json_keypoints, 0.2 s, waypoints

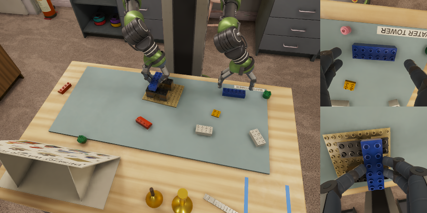R 408 -35 93, 1 -5 -100, -11 -99 5, 25, tips 0 -20 144, 12 22 146, -12 22 146. L 358 300 68, 0 0 -100, -1 100 0, 110, tips 0 64 146, 12 -63 147, -12 -63 147. Base. Camera 1065 198 816, -57 -20 -80, -24 97 -6
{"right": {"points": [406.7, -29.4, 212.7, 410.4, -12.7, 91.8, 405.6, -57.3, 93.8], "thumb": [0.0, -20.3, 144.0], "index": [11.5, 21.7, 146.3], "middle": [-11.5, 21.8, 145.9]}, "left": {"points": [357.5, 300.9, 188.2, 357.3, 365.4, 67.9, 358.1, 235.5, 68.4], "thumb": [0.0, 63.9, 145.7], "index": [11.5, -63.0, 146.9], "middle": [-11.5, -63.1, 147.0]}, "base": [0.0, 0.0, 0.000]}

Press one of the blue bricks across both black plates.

{"right": {"points": [406.6, -29.6, 212.8, 409.5, -20.2, 92.2, 406.3, -50.1, 93.6], "thumb": [0.0, 8.8, 129.9], "index": [11.5, -5.7, 134.8], "middle": [-11.5, -4.1, 134.9]}, "left": {"points": [357.4, 302.3, 187.7, 356.4, 367.7, 67.8, 358.5, 237.4, 67.5], "thumb": [0.0, 64.1, 145.6], "index": [11.5, -63.4, 146.8], "middle": [-11.5, -63.5, 147.0]}}
